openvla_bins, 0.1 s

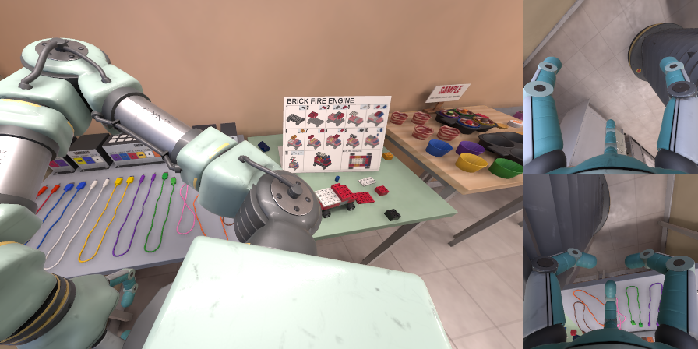R -248 260 303, -1 72 70, -84 -38 38, 44, tips 0 -30 133, 26 15 132, -26 15 133. L -314 519 -101, 0 71 71, -8 -70 71, 142, tips 0 82 147, 71 -41 147, -71 -41 147. Base. Head -80 45. Camera 527, 0 -71 -71

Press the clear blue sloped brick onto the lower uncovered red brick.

128 128 128 128 128 128 79 128 128 128 128 128 128 128 128 128 128 128 128 128 128 128 255 128 128 128 128 128 128 128 128 128 128 128 128 128 128
